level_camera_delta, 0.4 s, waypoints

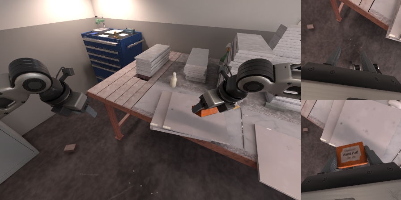R 212 323 318, -13 91 40, 95 0 30, 73. L -244 323 292, 7 94 33, 98 0 -22, 55. Base. Head -2 42. Camera 1324, 0 66 75, 100 0 0

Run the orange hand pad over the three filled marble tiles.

R500500500500500500498 L500500500 B500500500 E433521
